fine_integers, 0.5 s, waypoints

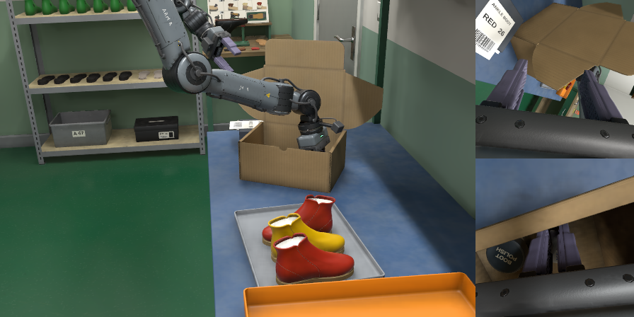R 516 -219 34, 20 -19 -96, -70 -71 0, 13. L 356 188 281, 42 -74 -53, 26 -46 85, 68. Base. Camera 0 -1460 653, 20 90 -39, 97 -23 -4
51604,-21878,3352,27883,-11396,3895,1307,35553,18770,28129,20748,5454,3064,6773,0,0,0

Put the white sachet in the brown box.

51673,-21986,2627,27890,-11391,3916,5209,35556,18769,28132,20748,5453,3060,6773,1,-10,0
